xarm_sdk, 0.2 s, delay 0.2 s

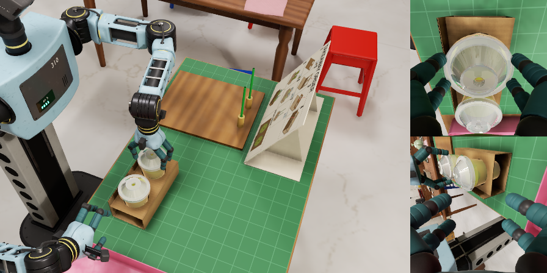R 436 -284 177, -1 82 -57, 2 -57 -82, 59, tips 19 -38 120, 19 38 120, -19 38 120, -19 -38 120. L 440 -12 130, -1 0 -100, 100 -3 -1, 76, tips 19 46 131, 19 -46 131, -19 -46 131, -19 46 131. Base. Camera 853 -655 1125, -23 60 -77, 93 38 2
right.set_servo_cartesian([435.5, -284.3, 177.0, -124.9, -0.4, 1.3])
right.set_gripper_position(449)
right.move_thumb(18.6, -37.5, 120.1)
right.move_index(18.6, 37.6, 119.9)
right.move_middle(-18.6, 37.9, 119.9)
right.move_ring(-18.6, -37.9, 120.1)
left.set_servo_cartesian([440.2, -11.7, 129.7, -179.5, -0.2, 88.1])
left.set_gripper_position(579)
left.move_thumb(18.7, 46.5, 131.1)
left.move_index(18.6, -45.8, 130.9)
left.move_middle(-18.6, -45.8, 131.1)
left.move_ring(-18.6, 46.2, 131.4)
base.move(0.0, 0.0, 0.0)

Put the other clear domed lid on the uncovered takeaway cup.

right.set_servo_cartesian([435.3, -284.1, 177.1, -124.9, -0.5, 1.3])
right.move_thumb(18.6, -37.7, 120.2)
right.move_index(18.6, 37.7, 120.5)
right.move_middle(-18.6, 38.0, 120.4)
right.move_ring(-18.6, -37.7, 119.8)
left.set_servo_cartesian([439.4, -11.6, 123.2, -179.6, -0.1, 88.1])
left.set_gripper_position(616)
left.move_thumb(18.8, 49.2, 130.9)
left.move_index(18.6, -49.0, 130.7)
left.move_middle(-18.6, -48.9, 130.9)
left.move_ring(-18.6, 49.1, 131.2)
